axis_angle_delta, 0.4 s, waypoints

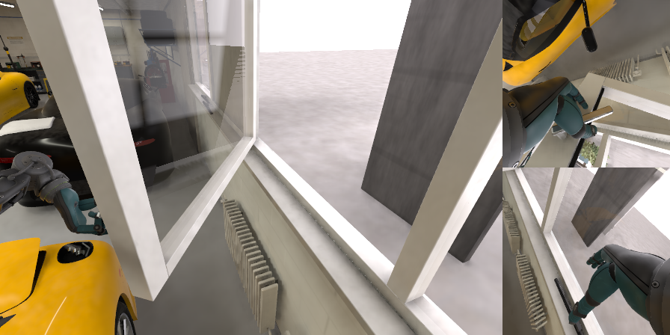R 315 -427 1721, 0 0 -100, 100 0 0, 96, tips 15 -12 123, 21 106 124, 4 106 125, -13 107 122. L 439 616 1495, 71 -66 -24, 56 34 75, 24, tips 15 -19 125, 16 -72 126, 6 -43 75, -10 -40 67. Base. Head 34 29. Camera 235 51 1917, 72 49 -49, 56 -83 0

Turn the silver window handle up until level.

right position: 0.0 0.0 0.0
left position: 0.4 -0.4 -0.1; rotation: 0.23 -0.72 0.66 0.1; gripper: 1.4; thumb: 0.0 -0.7 0.0; index: 0.0 0.8 0.0; middle: 0.0 0.0 0.0; ring: 0.0 0.0 0.0
